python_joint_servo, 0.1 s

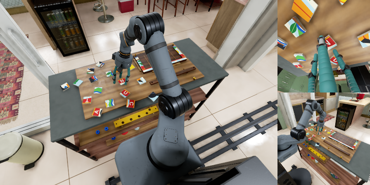R joints 36 -43 40 96 7 53 -32, 576 33 43, -3 26 -97, 16 -95 -26, 71. Torso joints 778. Base. Camera 5 140 720, 52 -22 -82, -39 -92 0
arm.servo_j([0.623, -0.744, 0.704, 1.670, 0.122, 0.932, -0.552])
arm.gripper.move(0.071)
torso.move(0.778)
base.move(0.000, 0.000, 0.000)

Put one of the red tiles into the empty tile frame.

arm.servo_j([0.625, -0.745, 0.722, 1.673, 0.136, 0.911, -0.559])
arm.gripper.move(0.056)
